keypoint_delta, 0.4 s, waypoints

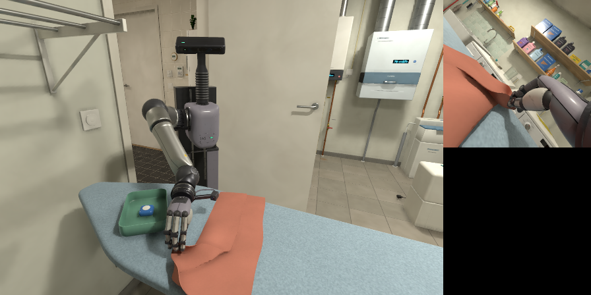R -88 367 375, -1 77 -64, -1 -64 -77, 0, tips 13 35 106, 18 42 106, 3 41 107, -11 38 102. Camera 1279, 0 33 94, 100 -1 0

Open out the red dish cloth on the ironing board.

R493489496503508512504510511t504536480i498480490m501488493r500500500
